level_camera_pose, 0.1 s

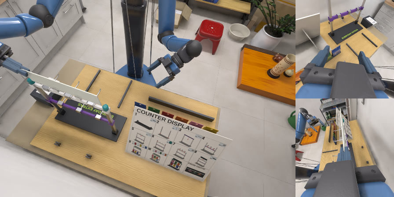R -417 497 368, 84 47 -28, -33 3 -94, 2. L 65 651 473, -76 56 -33, -40 1 92, 94. Base. Camera 1763, 5 88 48, 100 -5 0
R396624342584547472467503406002 L516663368424556467460501592094 B500500500

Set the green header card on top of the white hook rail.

R396625342584546473467505406003
